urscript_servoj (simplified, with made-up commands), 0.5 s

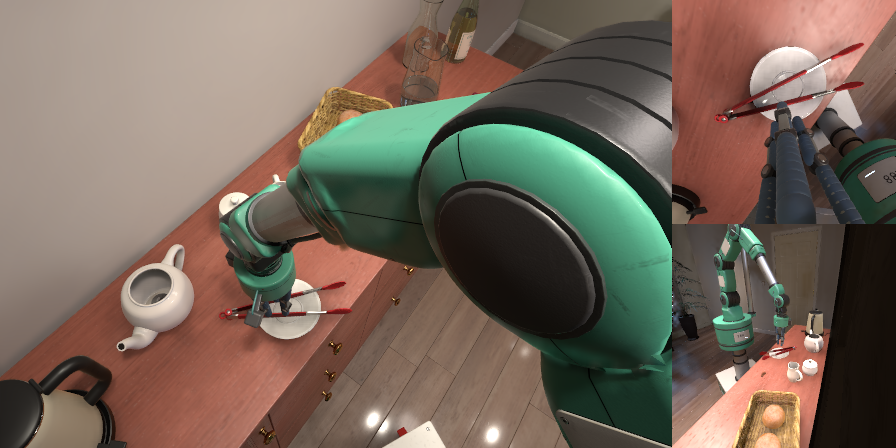R joints -14 3 43 102 -5 34 11, 565 116 83, -1 -6 -100, 12 -99 5, 24. Torso joints 158. Camera 210 218 930, 47 -30 -83, -46 -89 6
servoj([-0.2418, 0.0447, 0.7512, 1.7725, -0.0898, 0.6001, 0.1928])
rq_move(207)
set_torso([0.158])

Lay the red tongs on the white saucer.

servoj([-0.2181, -0.0351, 0.7002, 1.8069, -0.0072, 0.6686, 0.0994])
rq_move(127)
